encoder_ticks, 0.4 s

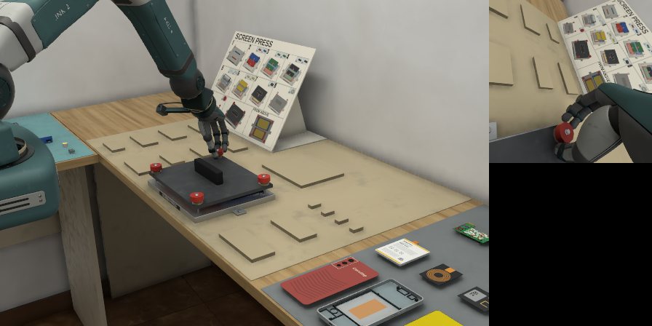R joints -29 56 90 -5 -12, 629 319 55, 11 -9 -99, 78 62 3, 31, tips 12 24 124, 24 70 126, 7 69 125. Torso joints 689. Base. Camera -46 -924 568, 48 80 -36, 85 -53 -3
1722,2680,3073,1990,1908,31,12,24,124,24,70,126,7,69,125,689,0,0,2048

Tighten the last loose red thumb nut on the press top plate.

1700,2677,3143,1831,1551,31,15,24,124,24,70,126,7,70,126,689,0,0,2048
